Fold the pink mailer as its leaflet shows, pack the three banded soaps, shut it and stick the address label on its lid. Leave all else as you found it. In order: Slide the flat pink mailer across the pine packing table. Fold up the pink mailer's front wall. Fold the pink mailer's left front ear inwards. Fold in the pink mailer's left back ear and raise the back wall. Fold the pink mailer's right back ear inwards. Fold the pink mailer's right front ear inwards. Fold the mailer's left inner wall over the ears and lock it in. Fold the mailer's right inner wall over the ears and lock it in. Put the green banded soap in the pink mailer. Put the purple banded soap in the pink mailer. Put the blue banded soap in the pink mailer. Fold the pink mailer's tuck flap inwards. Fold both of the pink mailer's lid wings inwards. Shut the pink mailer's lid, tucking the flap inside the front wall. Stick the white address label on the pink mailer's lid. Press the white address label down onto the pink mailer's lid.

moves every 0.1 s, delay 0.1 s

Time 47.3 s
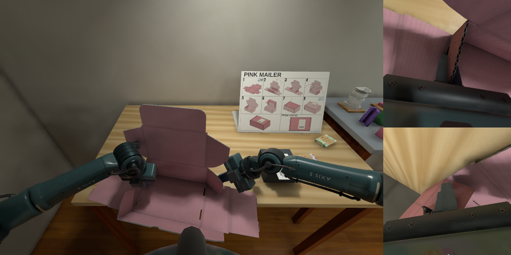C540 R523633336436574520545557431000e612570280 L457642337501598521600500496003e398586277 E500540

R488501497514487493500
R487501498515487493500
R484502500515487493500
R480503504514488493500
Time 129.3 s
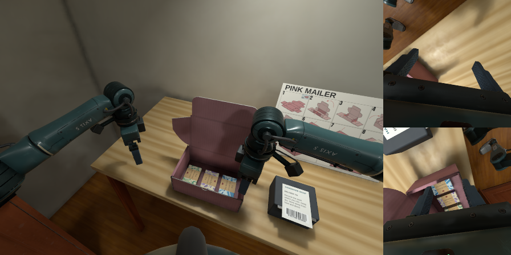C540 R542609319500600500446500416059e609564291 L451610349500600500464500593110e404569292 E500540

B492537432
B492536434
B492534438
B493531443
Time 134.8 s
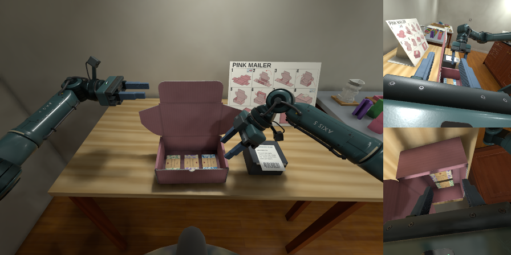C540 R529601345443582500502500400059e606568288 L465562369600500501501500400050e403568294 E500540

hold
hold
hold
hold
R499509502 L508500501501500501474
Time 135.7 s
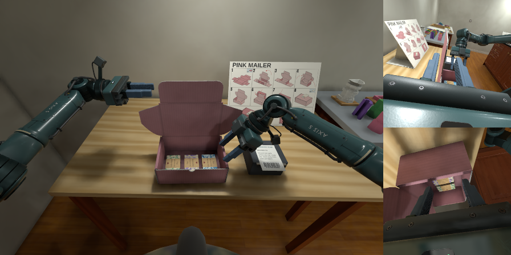C540 R529606346443582499502500400059e605570287 L470562369600500501501501400027e405569295 E500540

R500509500 L517500501500501500476
R500506500 L512500501
hold
hold
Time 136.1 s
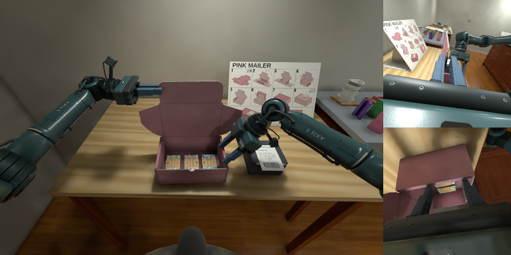C540 R529609347442582500502501400059e604572287 L477562370600500500500501400007e409569297 E500540

L500501500502500500500
R501506500 L499501496510500500500
L499502492520500500500
L499503489527500500500
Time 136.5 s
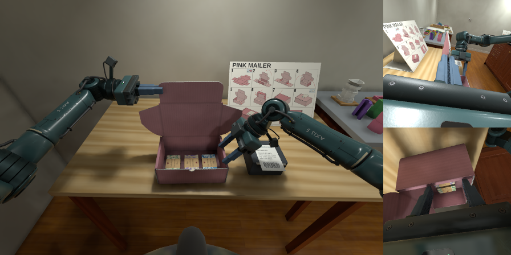C540 R529609347442582500502501400059e605572287 L477562369600500500500506400002e408569296 E500540

L499505488531500500500
L499506488532500500500
L499508489533501500500
L499509491533501499500
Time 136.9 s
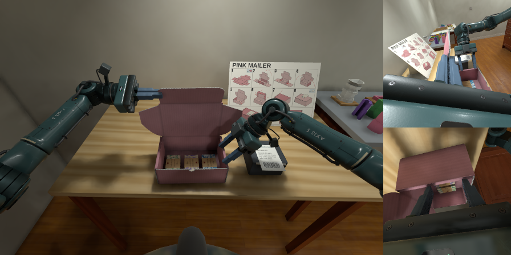C540 R529609347442582500502501400059e605572287 L477563364600501501501545411002e405574292 E500540

L498510491533501499500
L498511492532501499500
L498512493532500500500
L498513495532500499500
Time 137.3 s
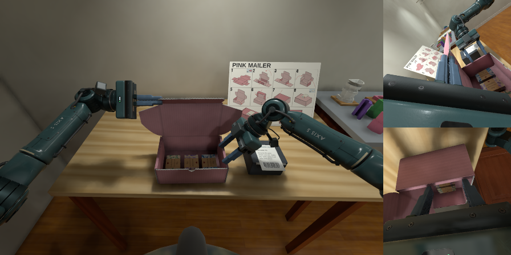C540 R529609347442582500502501400059e604572287 L477567360600501501500580440002e404579288 E500540

L498514497532500499500
L498514498532500500500
L498514499532500500500
L498514501532500500500
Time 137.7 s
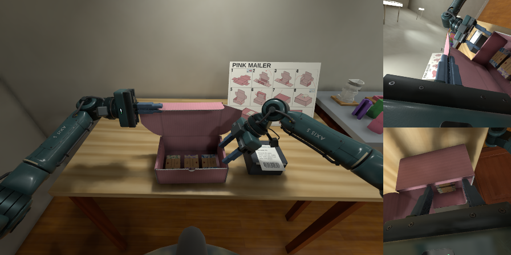C540 R529609347442582500502501400059e604572287 L477572358600501501500598481002e405584285 E500540

L498514502532500499500
L498513504532500499500
L498513505533500500500
L498512507533500500500
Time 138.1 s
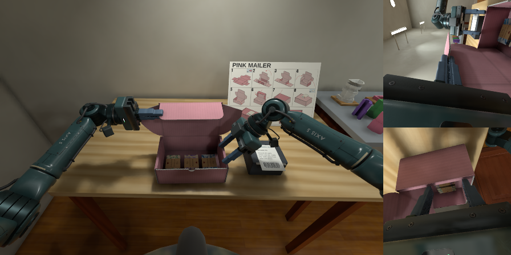C540 R529609347442582500502501400059e604572287 L477578358600500501500597525002e409587285 E500540

L499511508533500499500
L499510509532500499500
L499509510532499499500
R501506499499499499500 L499507511530499499500
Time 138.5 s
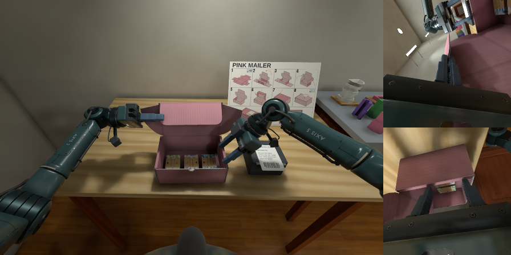C540 R529609347442582500501501400059e605572287 L477583360600501500499576565002e413588286 E500540

L499505510527500499500
L499502507517500498500
hold
L499498501502500498500
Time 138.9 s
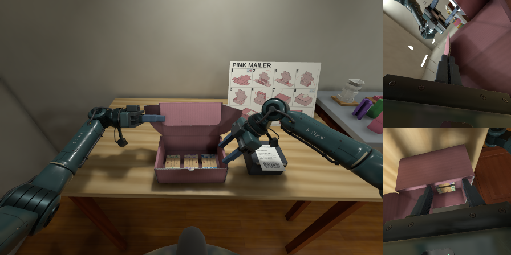C540 R529609347442581499502500400059e604572287 L477586364600501501499549587002e417587289 E500540

hold
L499498500501500499520
hold
hold
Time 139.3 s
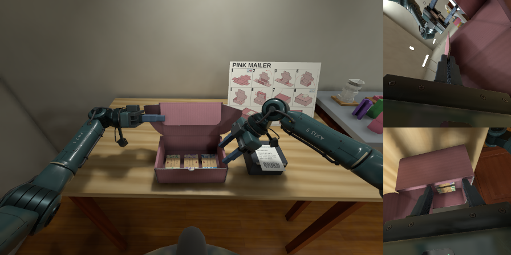C540 R529609347442581499502501400059e605572287 L477585364600501501499548588008e417587289 E500540

hold
hold
hold
L500502501
L489502500
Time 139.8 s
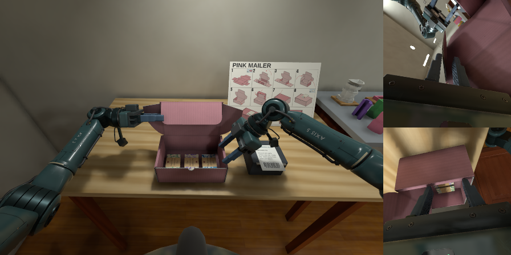C540 R529609347442582500502501400059e605572287 L477585364600500501499547588022e417587289 E500540

L476501497501501502538
L466496491505501512500e477492493
R502505499 L465488485511503522500e467485492
R507497500 L469485484514505529500
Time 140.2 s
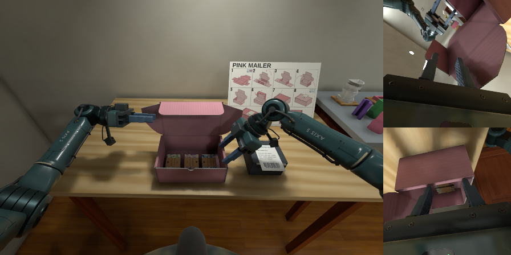C540 R529609347442582499502501400059e605572287 L465583360599516499494540592044e408584287 E500540

R515486502 L474486489515506532500
R523470506 L480488500515509533500
R528460509 L485490511514512533500
R531456513 L490494524513515532500
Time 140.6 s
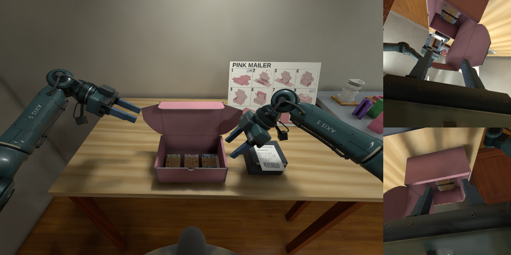C540 R536600348443582499502500400059e607568287 L456578359584554497492519598061e400574289 E500540

R532456516500500499500 L493496531512516531500
R531457520 L495496530510514527500
R527459524500500498500 L496497524508511522500
R515469534500499495500 L498499514505507513500
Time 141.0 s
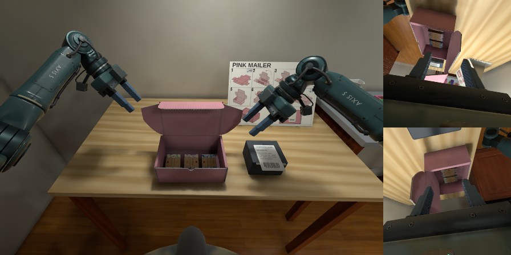C540 R550580356443582499502500400059e608557291 L452576371551586493510502599061e413551304 E500540

R503481543499498492500
R494492541499497492500
R492497531500498493500
R495500517
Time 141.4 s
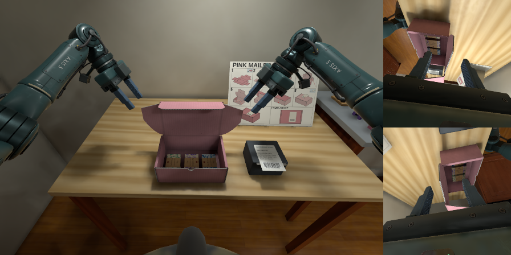C540 R550575370451587496505498400059e596549301 L452576372547588493513501599061e415549305 E500540

R498501507501500498500
hold
hold
hold
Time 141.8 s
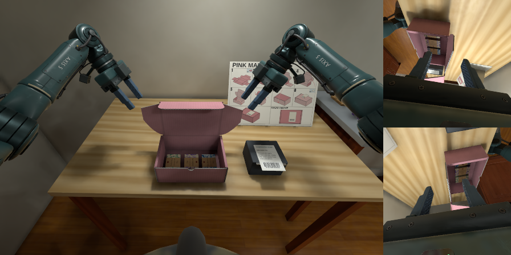C540 R549575373453588496505499400059e590546305 L452575372547588493512501599061e415549305 E500540

hold
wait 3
R497507499499502500500 L504507505500505501500
R494513498499504500466 L508514509500509501466
R491518499 L511518507500508501500
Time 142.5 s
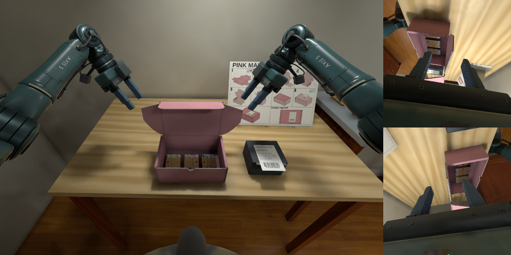C540 R549575373453588497504498400059e590546305 L453576373547588492515501599061e417548306 E500540

R490519499 L511519502
R487521498 L511522498
R488521499500500500460 L511522497500500500463
R493515500500500500467 L507514497
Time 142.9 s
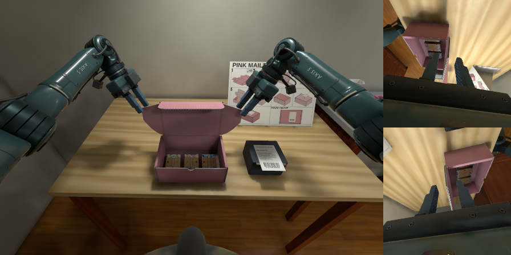C540 R545583372453588497502498400033e590551304 L458585374545588489522501598029e422550308 E500540

L503505499
hold
hold
hold
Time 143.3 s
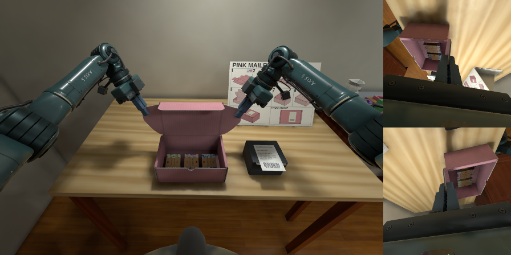C540 R543587373453588497502498400003e589553304 L459588374545588488522502598003e422552307 E500540

R499500499500501500500 L499500499500499500500
R499500497500506500500 L499500497500493500500
R499500494500511500500 L499500494500487500500
R499500491500516500500 L499500491500482500500
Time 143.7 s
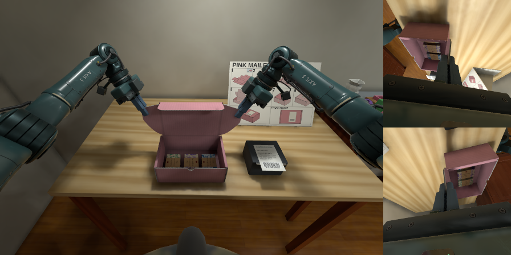C540 R543587372453588499498498400002e591553303 L459588373546588490518502598002e420554306 E500540

R498500490499519500500 L500500489500478500500
R497500488499524500500 L501500487500473500500e473522480
R495500487499528500500 L503500486500469500500
R493500486499531499500 L505499484500465500500
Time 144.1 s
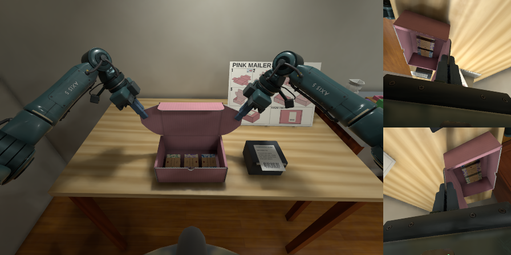C540 R542587368455589513471499404002e600557297 L459588369546589505487501599002e408562299 E500540

R491500486499533499500 L507500483500463500500
R490501486499534499500 L511500484500461500500
R489501487500535499500 L514500484500459500500
R487501488501535500500 L516501485501459499500e505511498
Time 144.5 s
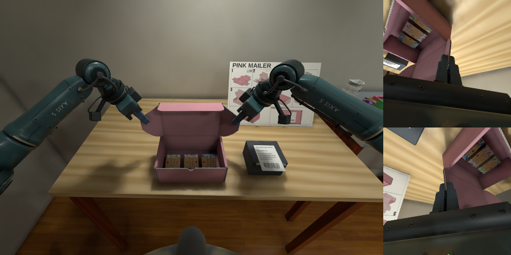C540 R539587363466588532430499428002e606558292 L462589362536589528438500579002e400568292 E500540

R485502489502534500500 L516502486503461499500e513513503
R485503490504533501500 L517502488505464498500
R485504490506531502500 L516504490507467497500
R487505490508527502500 L514505490508473496500e515511503
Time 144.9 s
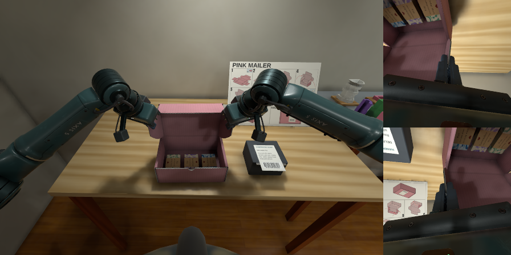C540 R533588358486586549404501470002e603559294 L468589356515587548405498532002e404572292 E500540

R489506491509522502500 L512506491510479497500e507503503
R493507491511514502500 L508508491511487497500e497497500
R496509491512508502500 L505509490512493498500e490498495
R498510490513503501500 L502510490513497498500e489504490
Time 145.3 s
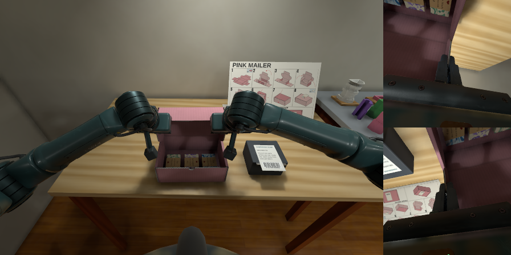C540 R529590354501578563400499502002e597564296 L472591353500578563400499501002e407574293 E500540

R498510491514502500500 L502511490514498498500e490507489
R499509492512501500500 L502510492512499499500e488495495
R498507494509500500500e503501497 L503507494509501499500e487472507
R498506496507499500500e505476507 L503507495507502499500e488449517
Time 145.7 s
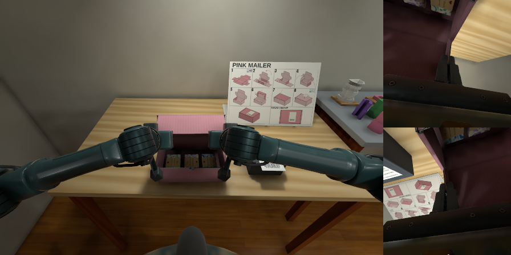C540 R528594350503564577400498506002e598569293 L473595349498564577400501496002e403575290 E500540

R497506496507498499500e502453517 L505507494507502499500e497435523
R498507496506498499500e496439521 L503508494506502499500e508427524
R498507495506498499500e484434523 L504509494506503499500e523423526
R501506497505498498500e477437520 L500508496505503500500e532428520
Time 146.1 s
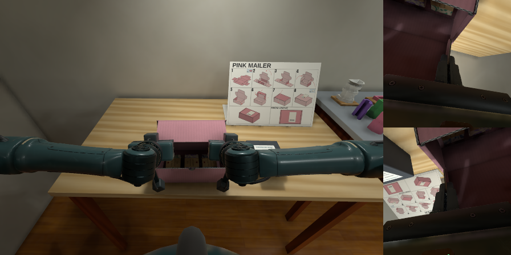C540 R528597348503554584400497506002e599554298 L473598347498554584400502496003e401551298 E500540

R503504499e483459511 L498505498502502501500e521456510
Re495483503 Le507484502
hold
R501501501499501500500
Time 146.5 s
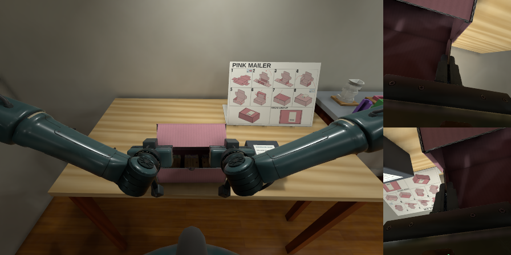C540 R528598347502549587400497504002e593538303 L473599346499549587400501498002e410532304 E500540

hold
hold
L500500500500500500500
hold
hold
hold
L500500500500500500500
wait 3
L500500500500500500518
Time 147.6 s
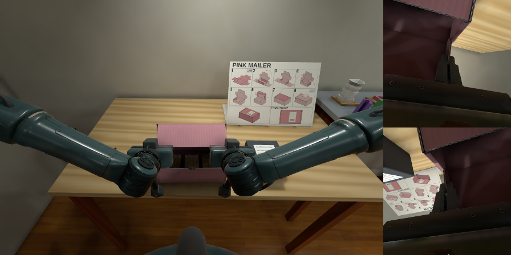C540 R528598347502549587400497504002e593538303 L473599346499549587400501498002e410532304 E500540

hold
R500501501
hold
hold
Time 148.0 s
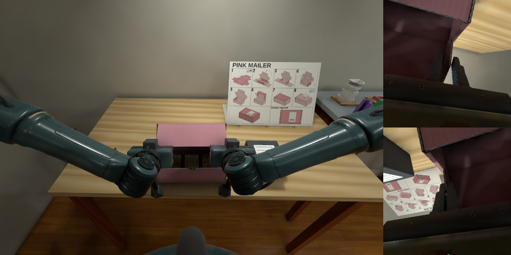C540 R528598347502550587400497504002e593537303 L473599346499549587400501498020e410532304 E500540

L499500492499500499500e498499499
L498501479498500499500e502494500
L488499472493503501500e489482492
L475495472487507503540e465474476
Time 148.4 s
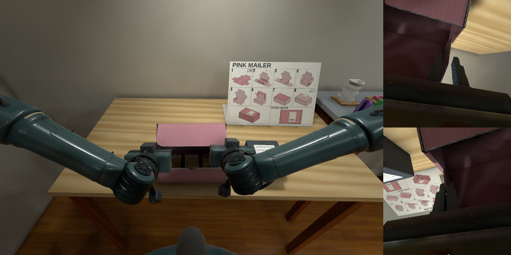C540 R528598347502550587400497504002e593537303 L472599340500551586400501499020e410531304 E500540

L469488482481513507500e444475458
L473481494477520511500e444470448
L484475504478525513500e467460455
L495471508481526513500
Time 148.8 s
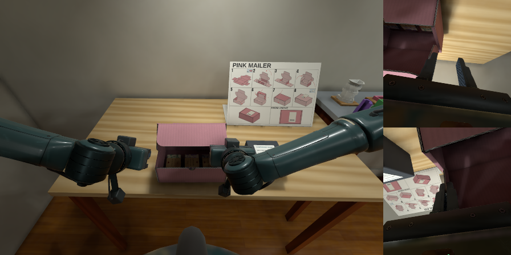C540 R528598348502550587400497504002e594537303 L461593334509573567403493521044e392520289 E500540

L502470510484527514500
L505470511485527514500e512472494
L509473511485528514500e514488506
L518479510484530514500e522496519
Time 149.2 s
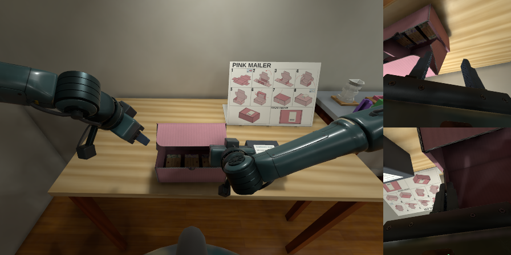C540 R528598348502550587400497504002e593537303 L462579339515590541424484563060e394503281 E500540

L529485509484532514500e535497529
L542492509485533513500e548500536
L551498509486533512500e557505538
L555501509487533511500e564511537
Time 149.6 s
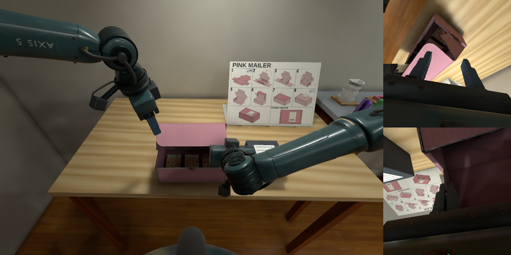C540 R528598348502550587400497504002e593537303 L475574343511598517458489590060e406503291 E500540

L551501508489531509500e563513530
L542501507491525507500
L529501505494517505500
L514501503497508503500
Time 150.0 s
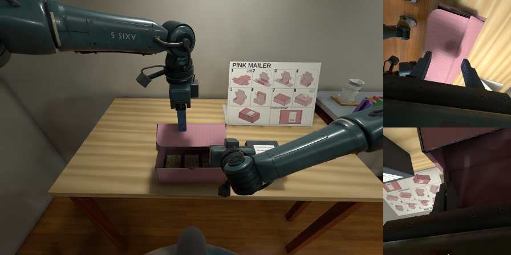C540 R528598347502550587400497504002e593538303 L495575346501600498497502600060e431508304 E500540

hold
hold
L499500501500500499500
hold
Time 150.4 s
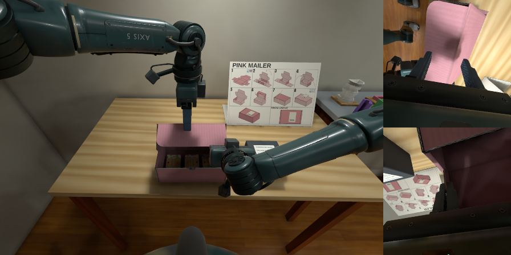C540 R528598348502550587400497504002e593538303 L497575346499600497501503600060e437509305 E500540

L500504500
L500512500
L499519500500499500500
L499520501
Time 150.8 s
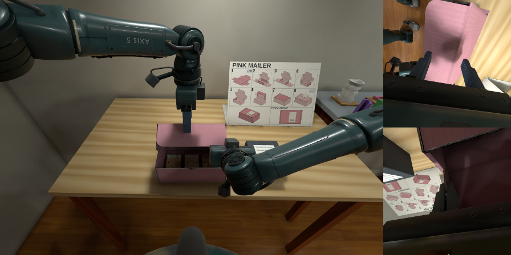C540 R528598348502550587400497504002e593538303 L497578346500600496501504600060e437510306 E500540

L499517500
L500513500
R500501500499500499518 L500509500
L500505500
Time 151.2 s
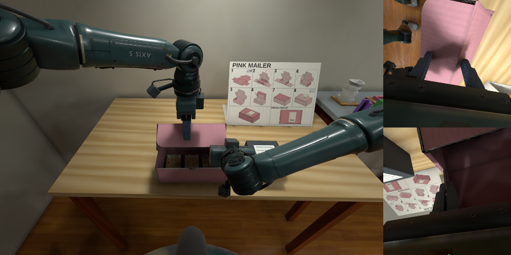C540 R528598348502550587400497504003e593538303 L496584346500600496501504600061e436514307 E500540

R500500501500500500500 L500504500500499500500
hold
R500499496 L500503499501500500500
R500497484e497496501
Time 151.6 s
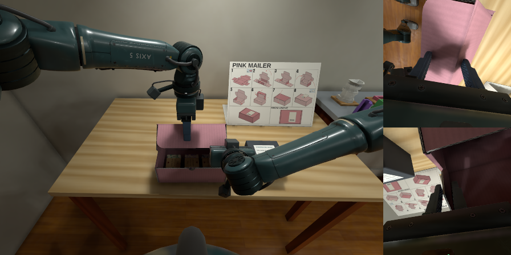C540 R528599347503550587400498504020e593538303 L496585347500600497500503600061e436514307 E500540

R507495474497498499500e505488496 L500503499501500500500
R521494471488494497500e530475481 L500503499501500500500e500498499
R534494475482488493510e549469464 L500505499502500500500
R539495482483481486500e554476454 L500509498503500500500
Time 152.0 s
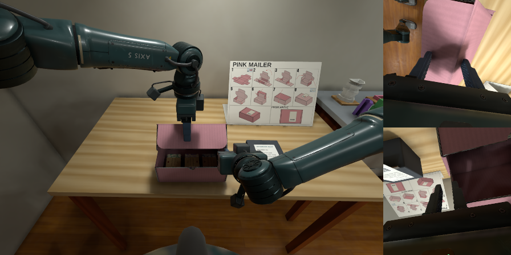C540 R534596337499559581400501498020e598532300 L496585346500600499500501600061e436513306 E500540

R536499488488477479500e549495455 L500512497505500500500
R530503491495475475500e537511463 L500514498506500500500
R526505492499474473500e527515470 L500516499508500500500
R524505492501474472500e523517472 L499517499510500500500
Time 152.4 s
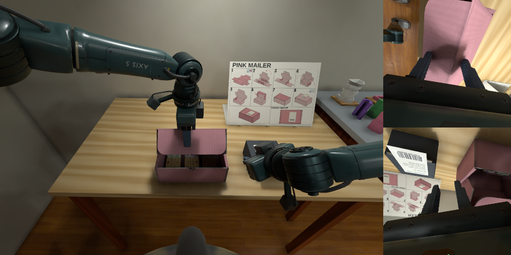C540 R548596332494570571411528465030e617529283 L496590345501600507500493600061e435512306 E500540

R524505494501474472500e520517472 L499517498511500500497
R524506495501474472500e518514472 L499517498511500500500
R524506497501474472500e516509473 L500516498510500500500
R524507497501474472500e514509473 L500515499510500500500
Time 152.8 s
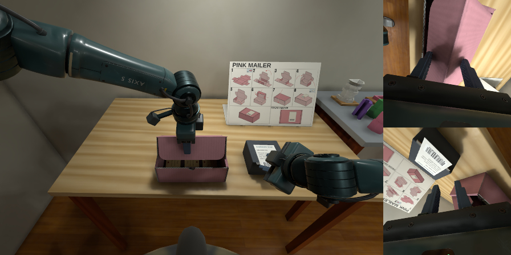C540 R559599329498571570453561437030e628536268 L496597344501597525500475597058e434510305 E500540

R524507497501475473500e511508474 L500512500509500500500
R521506497501478477500e510508475 L500508500
R515504498500484483500e508507481
R508502499500491491500 L500502501500500501503
